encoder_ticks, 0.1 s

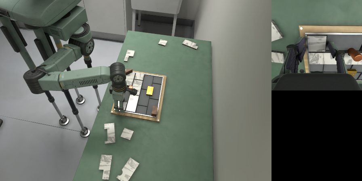R joints 91 101 -76 120 -74 96 18, 579 -191 38, 1 0 -100, -25 97 0, 64. Torso joints 591. Base. Camera 901 -680 942, -26 54 -80, 90 44 0
3078,3200,1178,3419,1209,3135,2250,64,591,0,0,2048

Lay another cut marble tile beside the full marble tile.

3078,3202,1182,3414,1212,3138,2247,64,591,0,0,2048
